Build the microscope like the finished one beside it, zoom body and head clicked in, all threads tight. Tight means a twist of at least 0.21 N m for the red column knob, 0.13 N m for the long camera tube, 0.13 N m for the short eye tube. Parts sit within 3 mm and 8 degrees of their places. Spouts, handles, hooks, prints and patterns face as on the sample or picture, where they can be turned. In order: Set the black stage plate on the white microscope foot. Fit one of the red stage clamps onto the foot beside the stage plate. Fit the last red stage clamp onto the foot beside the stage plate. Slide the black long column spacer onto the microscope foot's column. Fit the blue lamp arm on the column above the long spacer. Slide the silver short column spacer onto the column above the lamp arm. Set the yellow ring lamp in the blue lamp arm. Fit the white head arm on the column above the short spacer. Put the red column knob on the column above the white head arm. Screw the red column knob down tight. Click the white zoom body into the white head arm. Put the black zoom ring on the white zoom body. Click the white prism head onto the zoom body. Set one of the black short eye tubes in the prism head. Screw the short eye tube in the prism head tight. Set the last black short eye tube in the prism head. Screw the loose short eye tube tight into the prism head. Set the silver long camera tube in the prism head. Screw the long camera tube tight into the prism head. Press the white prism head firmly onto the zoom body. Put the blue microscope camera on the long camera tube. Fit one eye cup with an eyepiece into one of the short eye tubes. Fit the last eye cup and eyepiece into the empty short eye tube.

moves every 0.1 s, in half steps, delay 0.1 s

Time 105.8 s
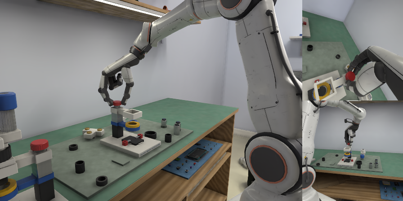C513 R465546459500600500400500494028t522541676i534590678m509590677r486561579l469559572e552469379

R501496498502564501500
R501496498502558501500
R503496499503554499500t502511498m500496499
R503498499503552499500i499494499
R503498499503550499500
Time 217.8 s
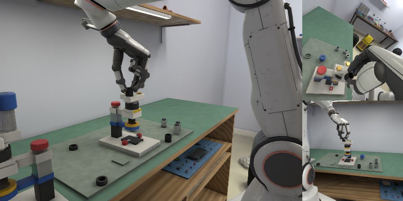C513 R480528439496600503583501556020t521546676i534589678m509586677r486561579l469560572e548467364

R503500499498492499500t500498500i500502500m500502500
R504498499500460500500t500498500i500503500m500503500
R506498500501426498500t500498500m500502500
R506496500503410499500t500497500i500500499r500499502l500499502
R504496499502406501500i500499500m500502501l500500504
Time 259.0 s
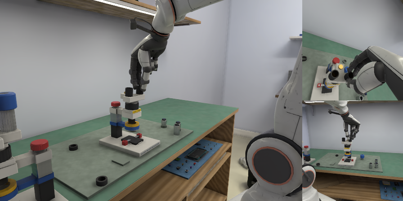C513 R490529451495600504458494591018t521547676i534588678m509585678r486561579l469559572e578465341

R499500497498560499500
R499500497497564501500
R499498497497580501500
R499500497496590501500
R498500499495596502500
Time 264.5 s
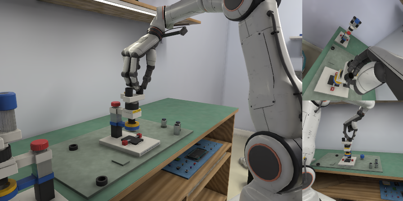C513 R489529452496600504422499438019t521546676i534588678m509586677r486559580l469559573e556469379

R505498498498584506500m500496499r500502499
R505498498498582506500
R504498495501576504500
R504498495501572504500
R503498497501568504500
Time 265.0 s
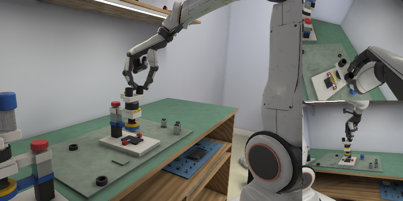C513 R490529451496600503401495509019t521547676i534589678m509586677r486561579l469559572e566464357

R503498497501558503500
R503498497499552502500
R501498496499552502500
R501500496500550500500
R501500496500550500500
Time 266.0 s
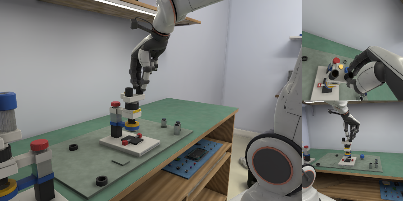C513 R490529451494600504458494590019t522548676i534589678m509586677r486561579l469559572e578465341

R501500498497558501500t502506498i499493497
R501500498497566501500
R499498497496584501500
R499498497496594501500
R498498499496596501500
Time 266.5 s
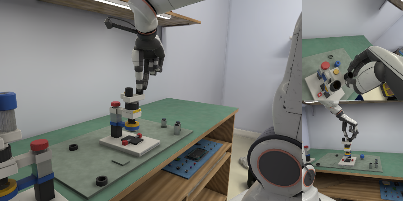C513 R490528450494600505521497598018t523547676i534590678m509585677r486561579l469559572e573464349

R498498499493596502500t499508499i498493499
R498498499493592502500
R498500499493584502500t499505499i499496499m500499499
R500500500496548501500t501501499i500499499m500499500
Rt501499499i501501499m500501500
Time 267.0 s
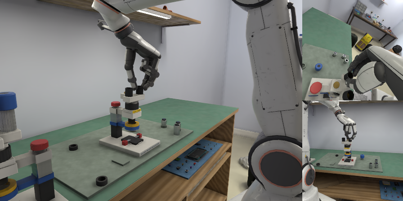C513 R489528450494600506589502546019t522547677i533589678m509584677r486561579l469559572e549467366

Rt501499499i500502499m500501500
R503500499499488497500t501498500i500502500m500503500
R504498499501452498500i500502500
R504498499503422497500m500502500
R505496498505410498500t500499500i500499500m500503500r500499502l500499502
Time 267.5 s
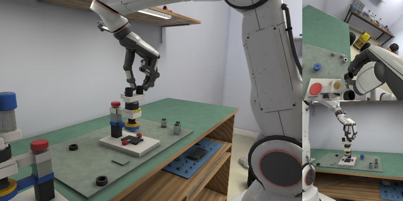C513 R489529450495600504583501556024t524544676i534592677m509587677r486561579l469559572e551466365

R505498498505406498500t499499500m500504500r500498505l501498504
R506496500505404498500t498498500i500499500r500499505l500499505
R504496499506404500500r500499503l500499503
R504496499506418502500i500501500r500499503l500499502
R504496499506432502500l501500502
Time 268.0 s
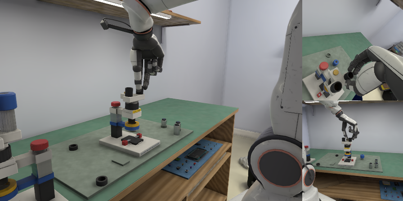C513 R490529450497600503510497599028t522542676i534591678m509591677r486559585l469558577e573464349

R502498501504440501500r500500503l501500502
R502498501504444501500r500500503l501500502
R504496501504448501500r500500503l500500502
R504498501504452501500r500499502l500499502
R501498503504454501500i500499500
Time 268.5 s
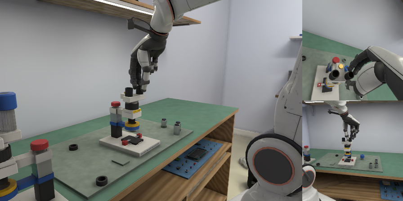C513 R490529450496600504452495588029t522542676i534593678m509591677r486558589l469557580e578465341

R501498503504452501500l501499501
R501496503502452501500r500500501
R501498503502450501500l501500501
R501498503502450501500
R501498503502448501500t500499500r500500501
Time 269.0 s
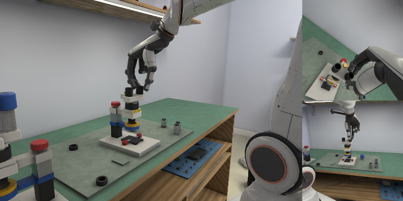C513 R490529451496600505418494557029t522542676i534592678m509591677r486558591l470556582e574464343

R501498503501442498500r500499502l500500502
R501500503501436498500m500501500
R499500502501432498500r500500502
R499498502503424497500m500501500
R499498502501420496500t500501500i500499500m500499500l501499501
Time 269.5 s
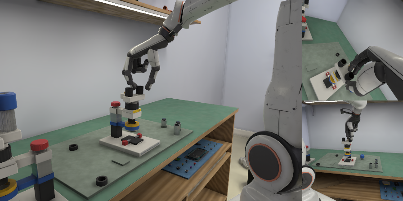C513 R490529451495600506400495502030t522541676i534592678m509592677r486557593l469556584e566464357

R499500502501416496500t500504500i500496500m500496500
R497502501501414496500
R497500501499438496500t500504500i500496500m500496500
R499500502497474497500t499503500i499496500m500496500
R503498499496518499500t499503500i499500500m500496501
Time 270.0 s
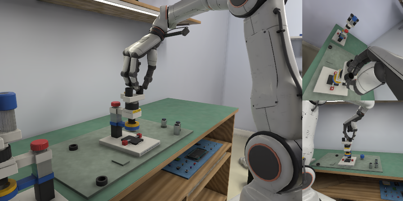C513 R489529452494600506424500435022t522545676i534588678m509588677r486557594l470555585e557469379

R503498499495560502500t500501499i499499499m500501500l500500499
R505498498494582504500t501505498i500498499m500500499r499500497l500501497
R505498498496586505500t502509498i499495499m500498498r500500496l501500496
R505498498499586504500t502508498r500500496l501501496
R504498495499580504500i499495499m500496499r500500496l501501496
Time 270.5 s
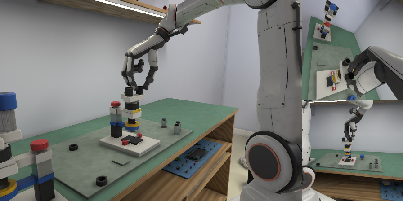C513 R489529452496600503402497480020t521547676i534588678m509587677r486557591l470556582e563465366

R503498497501572504500r500500496l501501496
R503498497501566504500r500501496
R503498497501560504500r500501496l500501497
R503498497501554503500
R503498497499552502500r499501496l500501497
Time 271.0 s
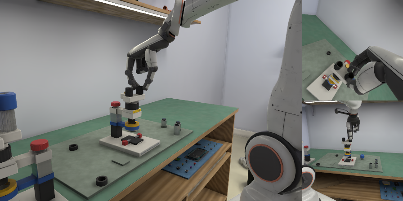C513 R490529451495600503411494545019t522547676i534588678m509587677r486558585l470557577e571464347

R503498497499550502500
R503500497500550500500i499494498r499501497l500501497
R503498497500550500500
R503498497499550502500r500502498l500501499
R503498497499540502500
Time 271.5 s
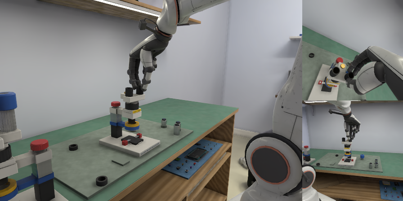C513 R490529451495600504442494581019t521548675i534588678m509588678r486559580l469559573e577465341

R503498499500520500500
hold
hold
R504498499500518500500t502505499m499495498r499501499
R503498499500532500500t503511498i499492498m499492497r499501500
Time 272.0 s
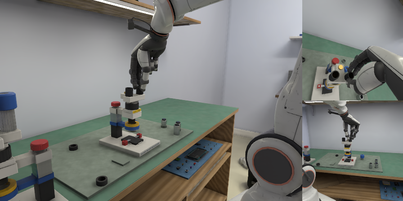C513 R489529451495600505458494591019t521548675i534588678m509588678r486560580l469559572e578465341

R503498499500526500500t503515496i498490497m499490496
hold
R504498499t504516495i498489497m500490496
hold
R504498499500504500500t504514496i498490497
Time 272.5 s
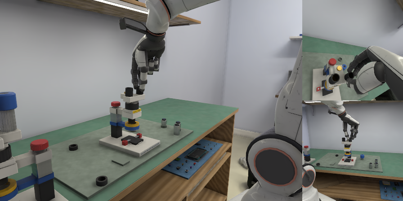C513 R489529451495600505473494596017t520549676i534587678m509587677r485561580l469559572e578465342

R503498497497530501500t504512497i497491498m499492497r500501499
R503498497495556502500t504510498i498492498m499493497
R503500499496570501500t505508498i498493498
R503500499496578501500t508508498m500493497
R503498497497556501500t509508498m500495498
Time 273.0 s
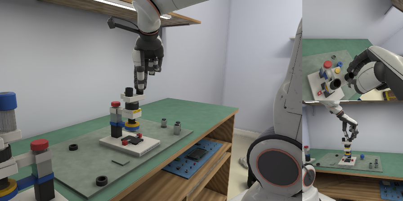C513 R489529450494600505508496600017t517548676i535587678m508586677r486561579l469559572e574464347

R501500498498524499500t510508498m500498499
R503500499499506497500t508507498i497493498
hold
Ri497492497
R504500499498514499500t508514496i497489496m500494498r500500501
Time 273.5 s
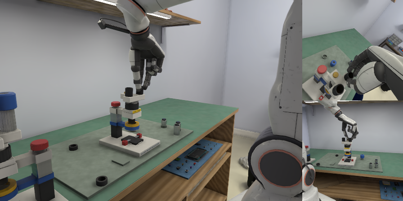C513 R489529450495600505533497594017t519548676i535587678m508585677r486561579l469559572e569464352

R504500499497530501500t508517495i497488496m500492497r500499500
R503498497497528501500t509517495r500500499
R505498498
Rt511517495
Rt512517495
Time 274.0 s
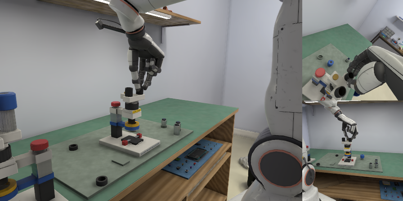C513 R489529450495600505546498589016t518548676i535586678m508585677r486561579l469559572e565464355

R505498498500504500500
R505500498500514500500
R505500498497528501500t512515496m500493498
R505498498497526501500t505507499i498495499m500497499
Rt499500500i500499500m500501500
Rt500499500i500501500m500502500
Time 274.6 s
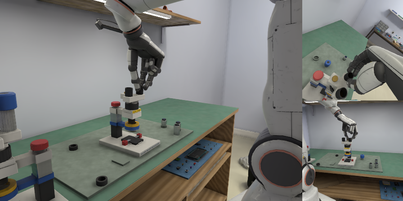C513 R489529450495600505558499582016t518548676i535587678m509584677r486561579l469559572e562464357

Rt501498500i500501500m500503500
R503500499500502500500t501498500i500502499m500503500
Rt501496500i500503499m500505500
R502492501t502495500i499505499r500498506l501498505
R502484501t502498500i498502500m500501501r500498505l500498504
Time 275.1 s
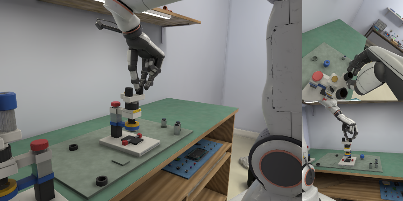C513 R489529450495600505559499581024t518545676i536590678m509589677r486561579l469559572e562464357

R506472502500496500500t502497500i499502500m500503501r500496506l501496505
R509464505500490500500r500498507l501498506
R517468511501482498500t501498500
R524482515501474498500r500500506l500501504
R531492520501470498500r500500503l501500503
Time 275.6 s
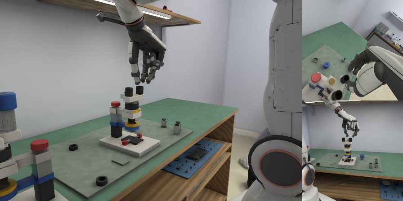C513 R491522451495600505553498585032t520540676i534594678m509593678r486557590l470555581e564464356

R535496521501464498500r500500503
R535498521501462498500l501500502
R534498523503464499500l500500501
R534498523503464499500
R536498524503462499500
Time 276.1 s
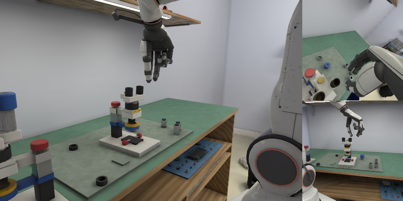C513 R500521457497600503522498597032t521540676i534594678m509593678r486557594l470555584e572464349

R537502522502464501500
R536504524502462501500
R534516523503462499500
R534532523501464498500
R534552523500464500500
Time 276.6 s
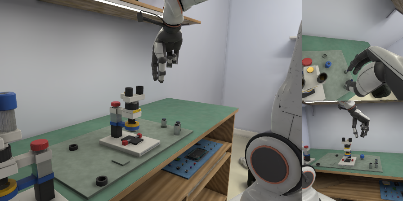C513 R509523464498600502485497599032t521540676i534594678m509593678r486557594l470555585e575465343

R536568524502464501500
R535578521502466501500
R533582520500464500500
R531578522500466500500
R531578522500468500500
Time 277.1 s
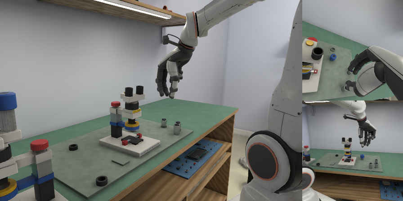C513 R518541470499600501452499588032t521540676i534594678m509593678r486557594l470555585e571464345

R533580520500468500500
R533578520500466500500
R531574520500466500500
R527568518500470500500
R521548514503478499500
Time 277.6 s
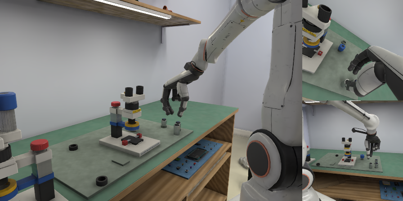C513 R526563476499600500426500567032t521540676i534594678m509593678r486557594l470555585e567464361

R514530507503486499500
R508514503500492500500
hold
hold
hold
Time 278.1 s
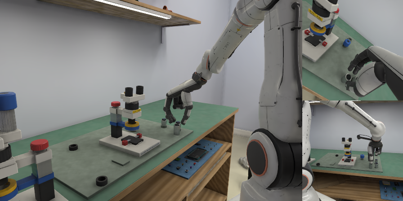C513 R529571478500600500418500557032t521540676i534594678m509593678r486557594l470555585e567465369

hold
hold
hold
R498500499
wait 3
R503502499
R502510501
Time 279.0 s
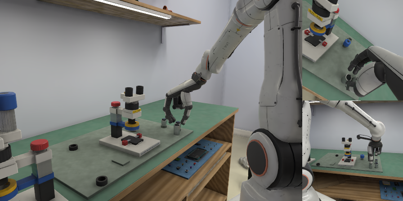C513 R529571478500600500418500558032t521540676i534594678m509593678r486557594l470555585e567465369

R502518501
R501524498t501501500i499499500m500498500
R501520498t501503500i499496500m500495500
R501512498
R500504500i500497500m500495500
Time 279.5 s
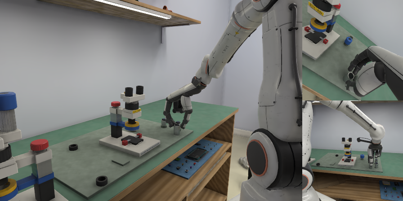C513 R529576478500600500418500558030t521541676i533592678m509591678r486557594l470555585e567466371

Rt500502500i500497500
Ri500497500
Rt500503500i500497500m500499500
R501498498i500497500
R501490498t500501500i500500499r500500499
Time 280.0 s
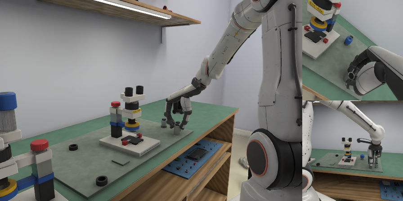C513 R529577478500600500418500558022t521544676i533588678m509587678r486557594l470555585e567466372

R501478498t501505499i500498499m500497499r500501497l501501497
R500458500t501509498i499496499m500495498r500500496l501501496
R500442500r500500496
R501426498t501509498i499495499m500495498r500500496l501501496
R499416497500498500500t501508498r500500496
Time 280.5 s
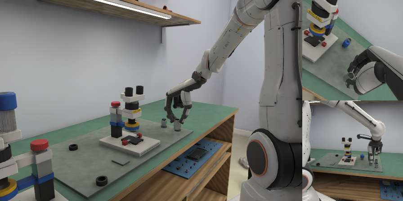C513 R529568478500600500418500558020t522545676i533587678m509585677r486557590l470556581e567465368

R488412492500494500500t501507498m500496499r500501496l501501497
R475414487500486500500t501508498r500501496l500501497
R461412480500478500500t501509498i499495499m500495499r500501496l500501497
R448414473498472499500m500495498r499501496l500501497
R441418468500466500500t501510498i499494499r499501496l500501497
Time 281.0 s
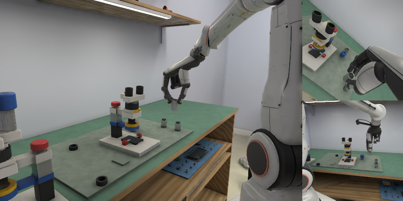C513 R524545476500600501413499549019t522545676i533587678m509585678r486558584l470558576e567464362

R437422467500464500500r499501497
R436420466500464500500
R434422466498464499500t501510497r500502499l500500499
R434432466497462501500
R436446466499462502500t501508498i500496499m500496499r500502499
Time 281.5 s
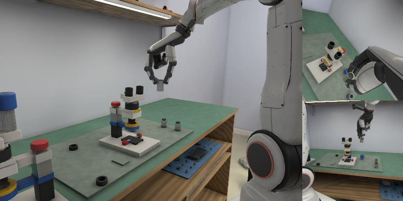C513 R507523466501600503402500519019t522545677i533587678m509585678r486559580l469559573e565465364

R436462466499462502500i500496498
R432476465499464502500t501509498
R434490466499464502500t501508498
R436498464498464499500t501509498
R441506468498466499500t501510498i499495499m499495498
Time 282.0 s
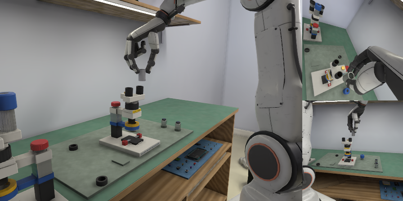C513 R489514457500600504401500484019t522545676i534587678m509585678r486561579l469559572e560466371

R452512474499472502500
R468524482499482502500t501510497
R483536489499490502500t501509497
R493534495t501507498m500496498
R501524498
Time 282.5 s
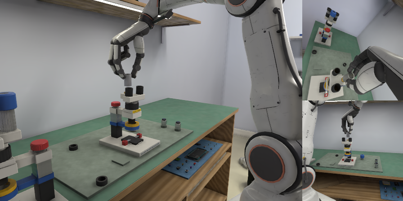C513 R477519451500600504408501462019t522546676i534587678m508585678r486561579l469559572e555468377

R503510499t501509498m500495498
Rt501510497
hold
Rt501507498i499496499m500497499
hold
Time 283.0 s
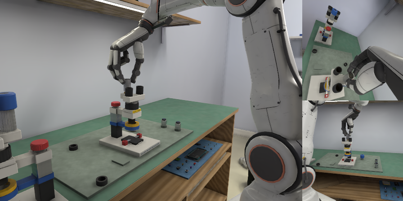C513 R477523451499600503408501462019t522545676i534587678m509584678r486561579l469559572e555468376

hold
hold
R503496499
hold
R503498499
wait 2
R502500501499500504500
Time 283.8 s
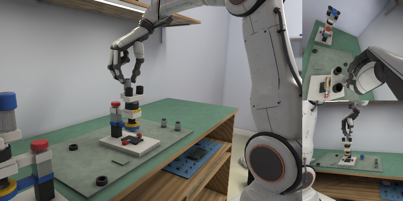C513 R477522451499600503408501462019t522545676i534587678m509585678r486561579l469559572e555468376

R504502501497500508500
R504502501
R502504501
R501506498
R501508498502500501500
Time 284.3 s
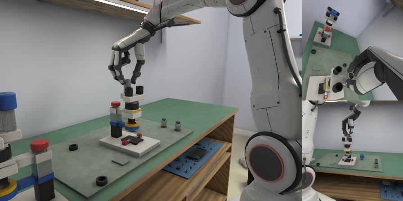C513 R477524452496600502408497462019t522545676i534587678m509585678r486561579l469559572e556468377

hold
hold
R503500499498534499500
R503500499497568501500
R504498495499576502500
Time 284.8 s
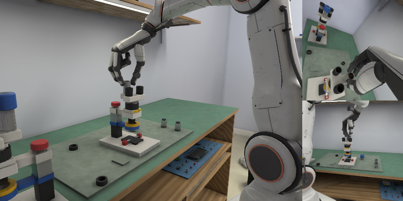C513 R477525452497600502402497478019t521545676i534587678m509585678r486561579l469559572e557467373

R503498497499574502500t502508498i499495498m500496498
R503500497499568504500t502509498m500495498
R503500497501562503500
R503498497501558503500
R501498498499554502500
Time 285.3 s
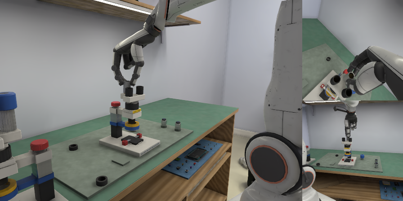C513 R477525451496600502409496542019t521546676i534587678m509585678r486561579l469559572e567464355

R501498498500554500500
R501500496500554500500
R503500497500552500500
R503498499500552500500
R501500498500554500500
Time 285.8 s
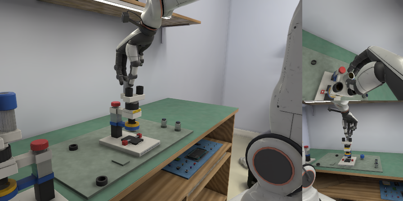C513 R477524451496600502442496581019t522546676i534587678m509585678r486561579l469559572e572464349

R501500498498558499500
R501500498498560499500
R500500500498568499500
R500500500498582499500
R500500500496592501500
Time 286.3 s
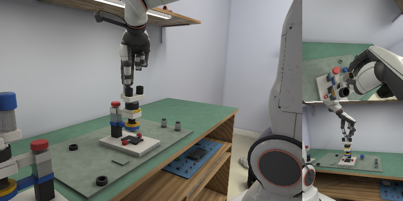C513 R477524451495600503498497600019t522546676i534587678m509585678r486561579l469559572e569464352

R500500500496594501500
R500500500496592499500
R500500500494586498500
R500500500494582500500t500507498i499495499m500496498
R502500501496554499500t500503499i500498499m500498499
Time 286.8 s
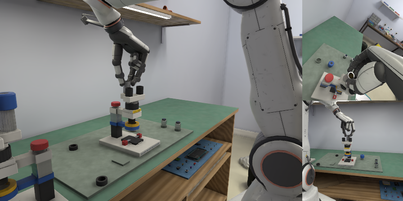C513 R477524451495600504574502567019t522545676i534587678m509585678r486561579l469559572e548467366

R502500501496522499500t500499500i500501500m500501500
Ri500502500
R503500499498498499500t501499500i500502500m500502500
R504500499501472498500t500498500i500503500m500502500
R504498501503440499500t500497500i500503500m500504500
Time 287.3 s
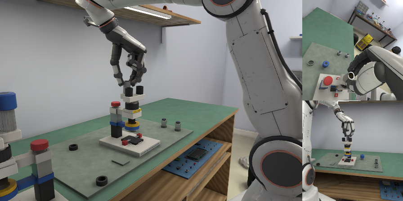C513 R477525451496600502583502556023t522543676i534589678m509586678r486561579l469559572e540470371

R504494499504422499500t500497500i500502500m500503500
R504496499504416499500t500499500m500503500r500499501l500499501
R504496499504412499500m500503500r500498506l501498505
R504496499506408502500i500501500r500498505
R504496499506408502500r500498509l501498508
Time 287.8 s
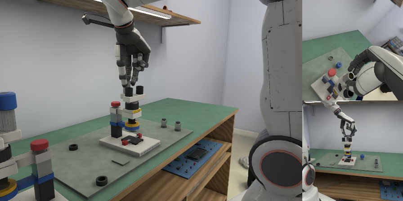C513 R477525451498600501521499598029t522541676i534591678m509592678r486559583l469557575e559464359

R504496499506416502500r500500506l500499505
R502496501505432504500r500500505l500500504
R502496501503442503500r500500503l501500502
R502496501503444503500r500500503l501500502
R504496501503446503500r500499502l501500502
